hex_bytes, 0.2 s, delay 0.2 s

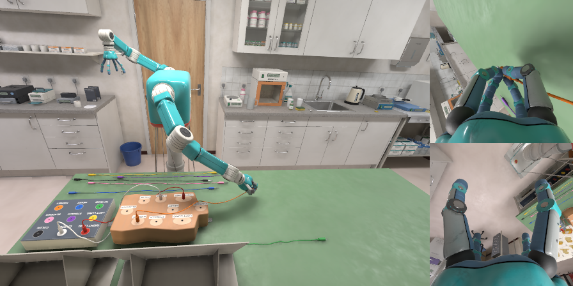R -682 229 1420, 1 100 0, 9 0 -100, 126, tips 0 -73 123, 72 0 123, 0 72 123, -72 0 123. L 247 708 841, 69 66 30, -13 52 -84, 3, tips 0 12 120, 4 0 121, 0 -4 123, -14 0 122. Base. Camera 1625, 2 47 88, 100 -5 0

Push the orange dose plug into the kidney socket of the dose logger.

80080080080080080000080080080080080080080080080080080080080183F51580575869CFFF8007E87F47E98007DB8008177DB8198007E7800800800
